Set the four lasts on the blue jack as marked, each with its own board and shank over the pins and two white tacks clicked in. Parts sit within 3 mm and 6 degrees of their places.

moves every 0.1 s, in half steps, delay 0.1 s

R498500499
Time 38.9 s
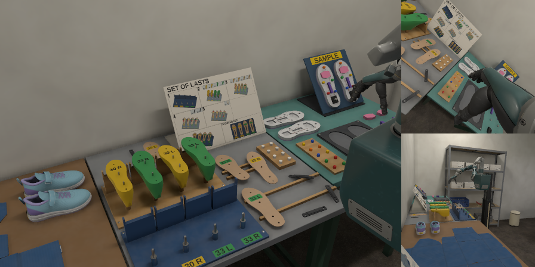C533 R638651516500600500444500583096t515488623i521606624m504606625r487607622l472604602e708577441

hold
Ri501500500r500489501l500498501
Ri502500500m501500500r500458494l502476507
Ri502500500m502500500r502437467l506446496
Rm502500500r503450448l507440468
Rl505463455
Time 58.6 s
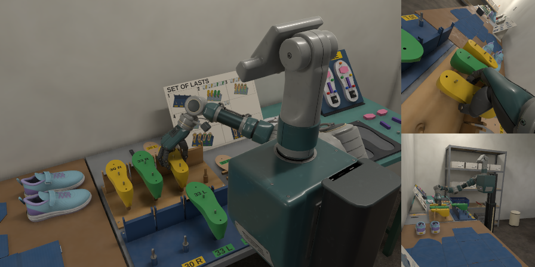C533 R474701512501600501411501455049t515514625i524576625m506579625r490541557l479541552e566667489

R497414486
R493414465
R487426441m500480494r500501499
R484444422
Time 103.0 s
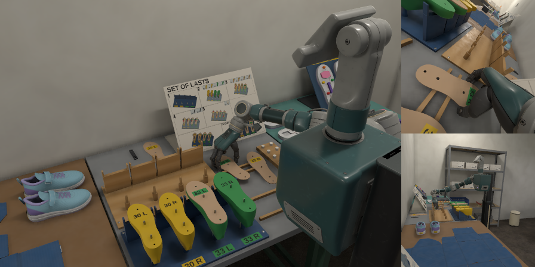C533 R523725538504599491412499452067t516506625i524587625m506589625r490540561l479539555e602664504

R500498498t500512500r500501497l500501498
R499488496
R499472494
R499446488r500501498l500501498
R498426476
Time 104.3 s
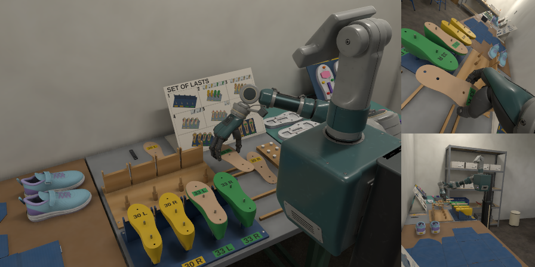C533 R522693510503600494412500453067t516506625i524587625m506589625r489543556l478541551e618658506

R495474394502500501500
R493484392502500501500
R494500398
R495512410500500502500e493512496
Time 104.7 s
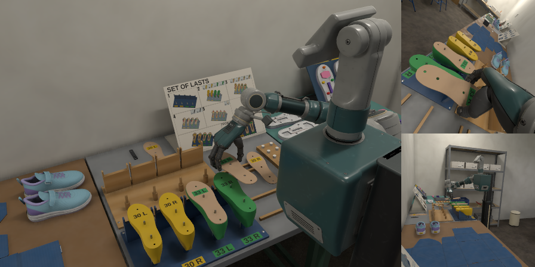C533 R521687487502600496412500453067t516506625i524587625m506589626r489543556l478541551e618658506

R497522439500500502500
R498526469
R499518488
R499506494
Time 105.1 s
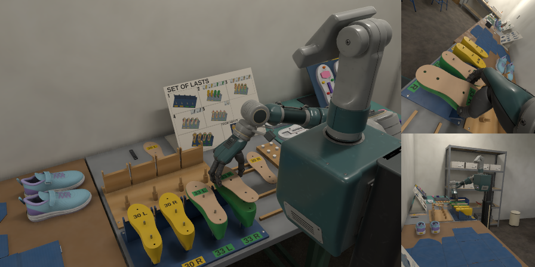C533 R520691473502600497412500453067t516506625i524587625m506589626r489543556l478541551e617661505

hold
hold
R500500498
R500502498502504501500
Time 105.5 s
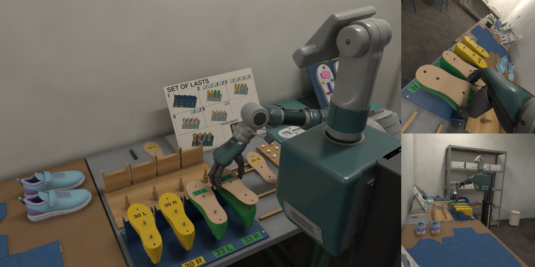C533 R520692473501600496412500453067t516506625i524587625m506589626r489543556l478541551e617662505

R501504498505508503500
R501504498505510503500
R501504498505510503500
R501508496
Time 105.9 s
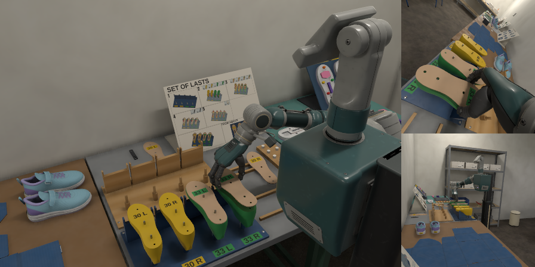C533 R520693473499600499409499458067t516506625i524587625m506589626r489543556l478541551e619662504

R499510496
R500508498
R500508498
R500508498
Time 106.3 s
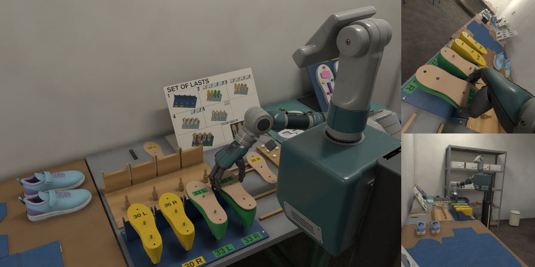C533 R520695473499600500409499460067t516506625i524587625m506589626r489543556l478541551e619663504

R500510498
R499510496
R499508496
R500504498502500500500
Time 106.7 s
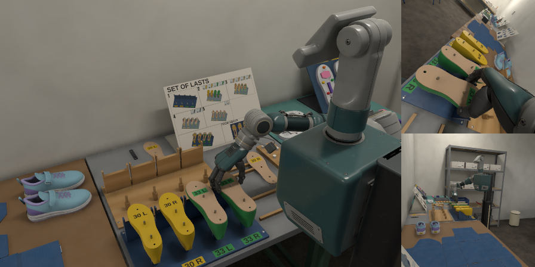C533 R520697473499600500409499460067t515506625i524586625m506589626r489543556l478541551e620664503

R500498498
R500498498500500500500
hold
hold
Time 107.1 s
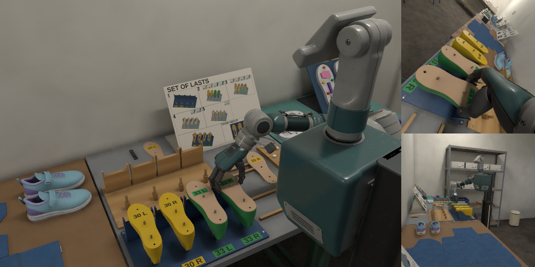C533 R520697473499600500409499459067t516506625i524586625m506589626r489543556l478541551e620664503

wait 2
Rt501507500i500497500m500496499
Rt500501500i500499500m500499500
Rt500499500i500501500m500501500
Rt500499500i500502500m500502500
Rt500498500i500502500m500502500
Rt500498500i500503500m500503500
Rt500496500i500504500m500503500
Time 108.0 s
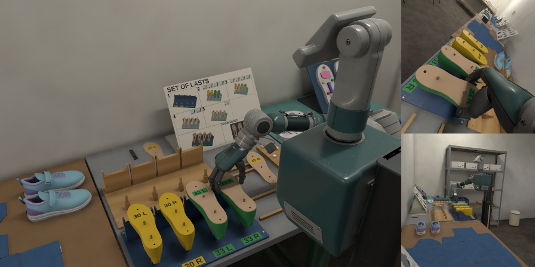C533 R520697473499600500409499460072t516503625i524589625m507591625r489543556l478541551e620664503

Ri500504500r500498504l500500503
Rt499498500r500499504l500499503
Rr500498507l501498506
R499492496r500500504l501499503
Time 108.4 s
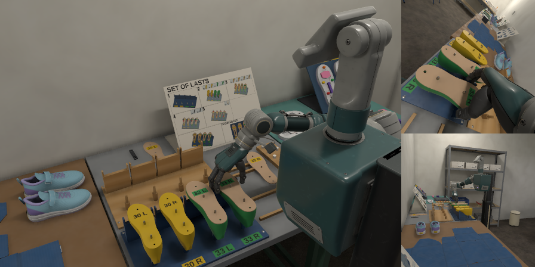C533 R520697473499600500409499460079t515500625i524593625m507594625r490542559l478541554e620664503

R500474498r500500503l500500503
R503460503t500504500i500496500m500496500r500499504l501499503
R513456517502502501500t500509500i500490500m500490500
R524464537502506501500t500511500i500488500m500488500
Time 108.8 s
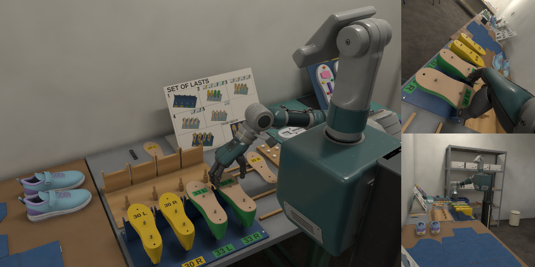C533 R521691474499600500409499460074t515502625i524591625m507591625r490540565l479539558e619662504

R538482560503508503500t500511500i500488500m500488500
R549502576503510505500t500510500i500488500m500488500
R554516581503510503500t500510500i500488500m500488500
R552526582503510503500t500510500i500487500m500488500
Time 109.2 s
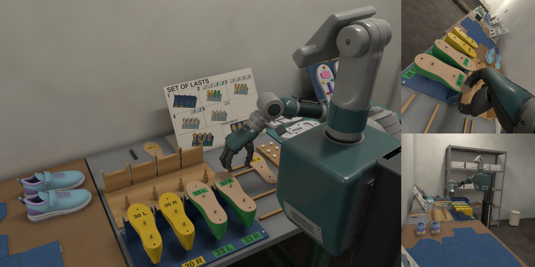C533 R530688489496600503406497466045t515515625i524575626m507575625r490540566l479539559e631657503

R550532580503510503500t500510500i500494500m500489500
R549536578505512505500t500511500i500494500m500494500
R549540578505512505500t500501499m500498499
R549542576503510503500t500505499i499494499m500496499r500500498l500501499
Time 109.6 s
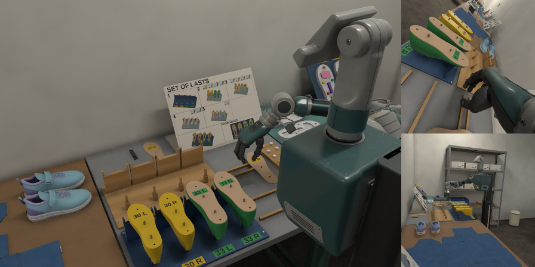C533 R541696507493600506404495473021t515528625i524564626m507564626r490540566l479539559e645654498

R547546577503510503500t500503500i500499500m500499500r501500500l500501500
R546548573505510503500t500504500i500498500m500499500
R544548567505508503500t500499500i500501500r500500501l500500501
R537544556505506503500t500501500
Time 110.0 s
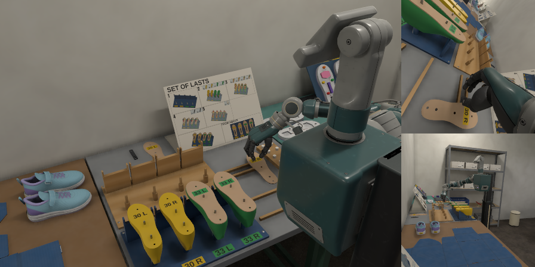C533 R551706524491599508402493480016t515531624i524561625m507562625r491540566l479539559e652653494

R525534539504506501500
R513522519
R503510505
R500502498
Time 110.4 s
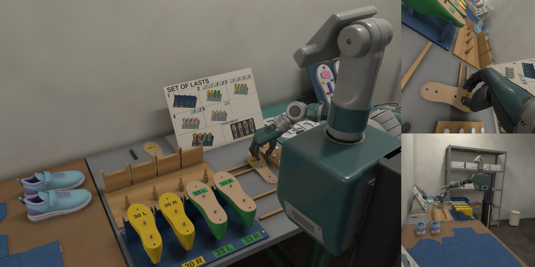C533 R556713532490599510402492483016t515531624i524562625m507562625r490540566l479539560e653654493

hold
hold
R499514496
R499528496e494506501
R500532498
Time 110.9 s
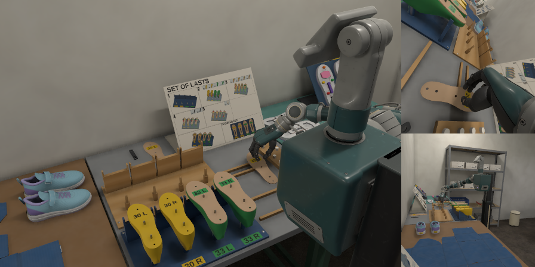C533 R556714532490599510402492483016t515531624i524562625m507562625r490540566l479539560e653655493

R498526499500500500500
R499522496
R500514498
R500508498
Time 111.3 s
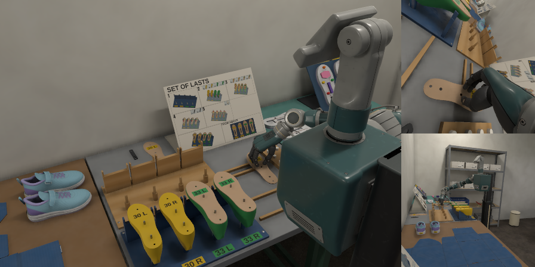C533 R556721532490599510402492483016t515531624i524562625m507562625r490540566l479539560e652656493

hold
R493504504498500499500
R487504512493500498500
R481504515493500498500
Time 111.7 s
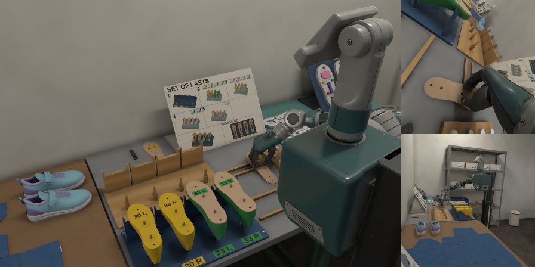C533 R555721532491599509402492483016t516531624i524562625m507562625r490540566l479539560e651657493

R482506517495500497500t497501500i500501501
R482506517493500498500t496502500
R483506515493500498500t495502500
R483506515493500498500
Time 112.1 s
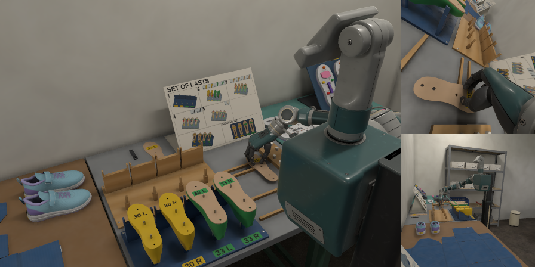C533 R552721536493600504401494484017t518530625i524562626m507562625r490540566l479539560e645660496

R485506512493500498500
R491506506t496500499i500500499
R496506501
hold
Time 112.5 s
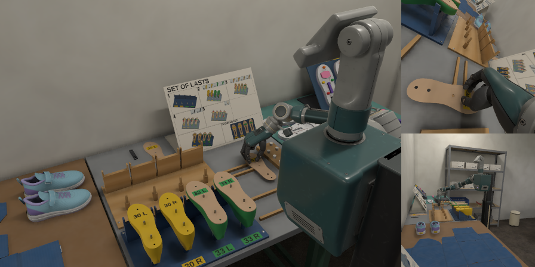C533 R549721539495600499401495484015t515532624i524562626m507562625r490540566l479539560e639661498

hold
R501504496t499498501
R501500496
R500484498500498500500t500497501
R497466503500494498500t500493501i500503500m500504500
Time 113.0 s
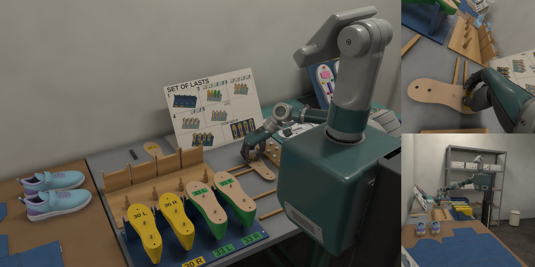C533 R549721539495600499401495484015t513533624i524563625m507562625r490540566l479539560e639661498

R490464511501484498500t502490500i500509500m500510500
R484476517501472496500t502486500i500514500m500514500
R482490519500468494500t502484500i500517501m500517501
R484498519501470496500t501483500i500517500m500517500
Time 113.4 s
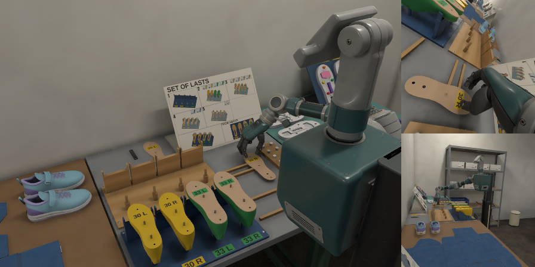C533 R547715542497600499405497470039t515520624i524574625m507574625r490540566l479539560e634660501

R492500508501482498500t500483500i500516500m500516500
R498498500t500489500
hold
hold
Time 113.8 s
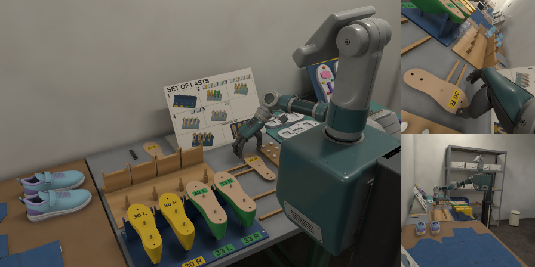C533 R545715545499600499409499459076t515501625i524592625m507592625r490540566l479539560e627660503

R505500486t500502500i500497500m500497500
R513500472500498500500t500504500i500495500m500495500
R526498456t500504500i500495500m500495500e545492489
R531498444t500504500i500495500m500495500
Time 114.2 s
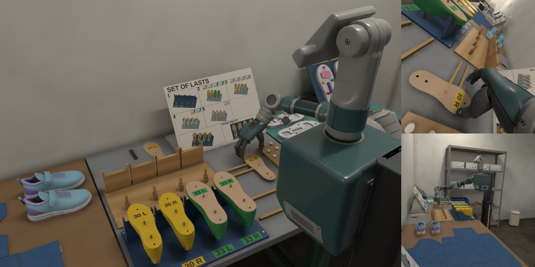C533 R547715541499600500409499458071t515503625i524589625m507589625r490540566l479539560e630660502

R534500440500498498500t500504500i500496500
R531500444t500504500
R522498459t500502500m500499500
R513498472500500500500t500506500i500496500m500496500r500500498l500500498
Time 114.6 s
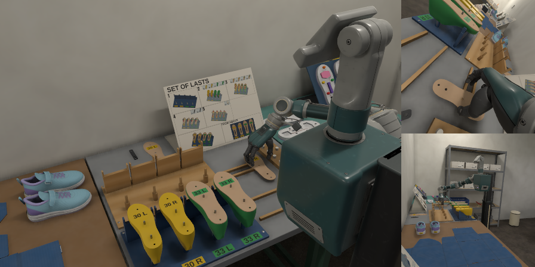C533 R555715529500600500409500458062t515508625i524584625m507585625r490540566l479539560e642658498

R506500484t500501500i500499500m500499500r500501500l501500500
Ri500501500
Rm500502500r500500501l500500501
hold
R500500498
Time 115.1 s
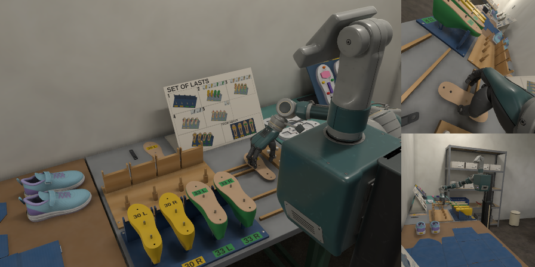C533 R556715527500600500409500458060t515509625i524584625m507584625r490540566l479539560e645657497

R500510498500500502500
R500522498
R500530498
R500532498
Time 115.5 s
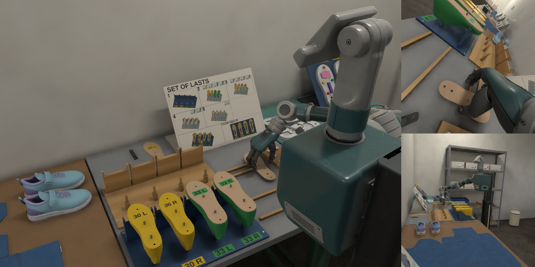C533 R556719527499600500409499458060t515509625i524584625m507584625r490540566l478539560e645658497

R500524498
R500516498
R499508496
hold
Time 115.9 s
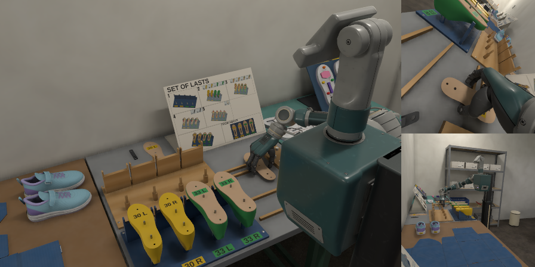C533 R556724527499600500409499458060t515509625i524584625m507584625r490540566l478539560e643660496

hold
Rt500502500i500497500m500497500
Rt500505500i500495500m500495500
Ri500495500
Rt500504500i500495500m500495500
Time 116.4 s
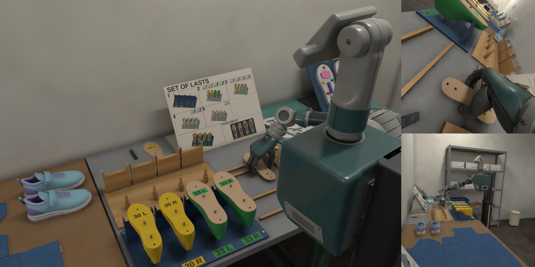C533 R556724527499600500409499458054t515512625i524581625m507581625r490540566l478539560e643660496

Rt500504500i500495500m500495500
Rt500504500i500495500m500495500
Rt500504500i500495500m500495500
Rt500502500i500499500m500499500
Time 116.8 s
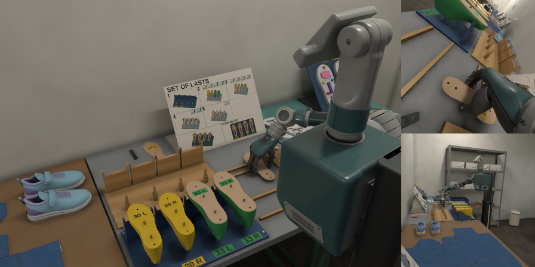C533 R556724527499600500409499458046t515515625i524576626m507576625r490540566l478539560e643660496

Rt500507499i500498499m500498499r500500499l500500499
Rt501512498i500496499m499497499r500500497l501500497
Rt501512498i499495499m499495498
Rt501512498i499493499m500493498r500500497l501501497
Rr500500497
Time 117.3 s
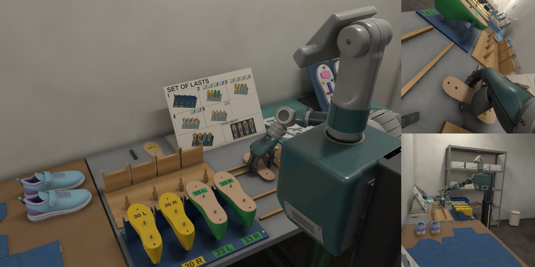C533 R556724527499600500409499458044t515517624i524575625m506575625r490540563l479539557e643660496

Rm500494499r500500497l500500498
Rr500500497l500500498
R500498498
R500486498r500501497l500501498
R497470495
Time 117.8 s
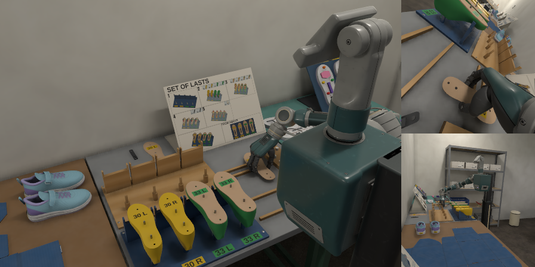C533 R556724527499600500409499458044t515516624i523575625m506575625r490540560l479540554e643660496

R490450486
R481434476t500512498r500501499l500501498
R466426457e502476510
R452428440502498501500e493480512
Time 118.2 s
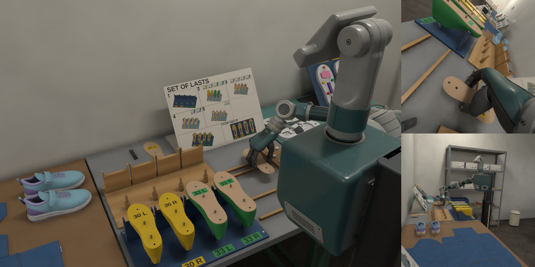C533 R554714525499600500409499458044t515516624i523575625m506575625r490541557l478541552e645657497

R441436433r499501499e485492512
R438446427e473500515
R437452423
R434456422502500501500
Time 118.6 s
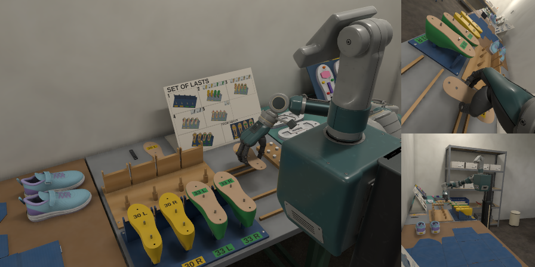C533 R542700511498600501410499457044t515516624i523575625m506575625r490542556l478542551e641655500

R432462420
R433466418
R433470416
R431472417502498501500
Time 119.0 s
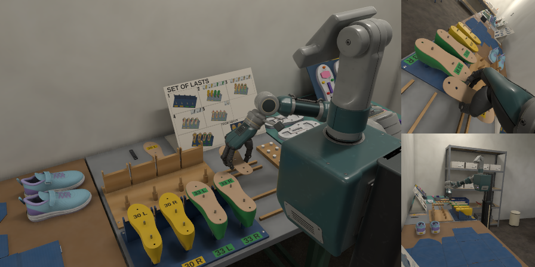C533 R528691494498600502410499457044t515516624i523575625m506575625r490542556l478542551e630657504

R431474417
R431478417
R431482417502500501500
R430484415
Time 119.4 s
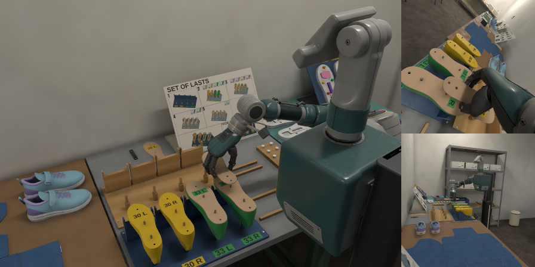C533 R512686476497600503410499456044t515516624i523575625m506575625r490542556l478542551e611660506

R430488415
R429492415500498502500
R429498415503498503500e403500477
R431506417
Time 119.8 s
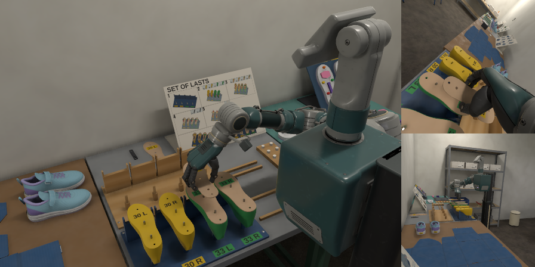C533 R497683458497600504410499456044t515516624i523575625m506575625r490542556l478542551e588662504

R436516421
R445528432
R463534454502500501500
R484534477
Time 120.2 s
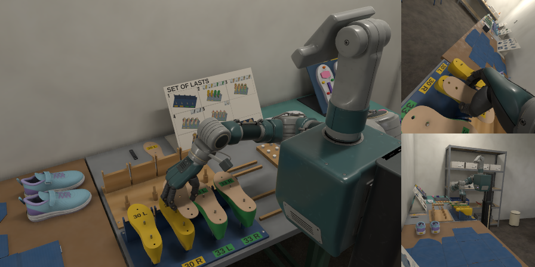C533 R483687442496600505411499455044t515516624i523575625m506575625r490542556l478542551e570663497

R496522491
hold
hold
hold
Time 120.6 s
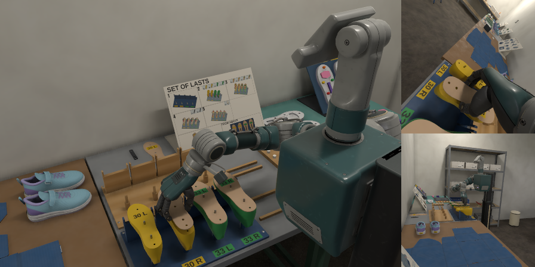C533 R481692439495600506411499455044t515516624i523575625m506575625r490542556l478542551e568666494

R502500500
R502504500498500500500
R502506500498498500500
R502508500498498500500
R501508498
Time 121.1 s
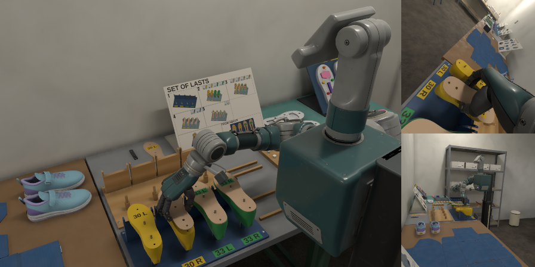C533 R481692439495600505411498455044t515516624i523575625m506575625r490542556l478542551e569666494

R501508498
R501508498
R500510498
R500510498
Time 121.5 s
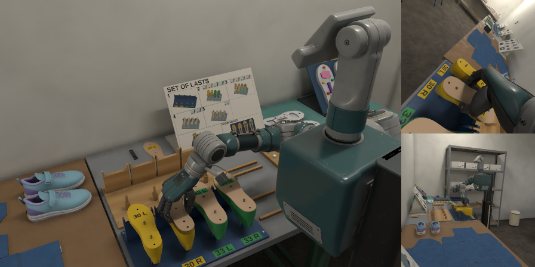C533 R481694439495600505411497455044t515516624i523575625m506575625r490542556l478542551e570667494

R500510498
R500508498
R501508498
R501506498
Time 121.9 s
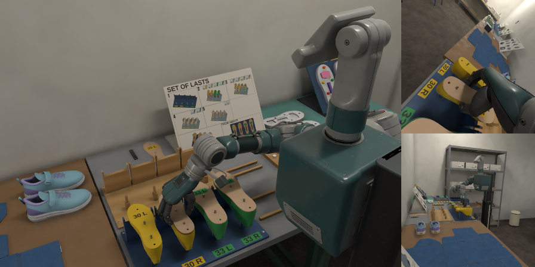C533 R481696439495600505411497455044t515516624i523575625m506575625r490542556l478542551e571668494

R500500498
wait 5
Rt501509499i500495499
R501500498t500503500i500498500m500498500
Rt500499500i500501500m500501500
Rt500499500i500501500
Rt500498500i500502500m500502500
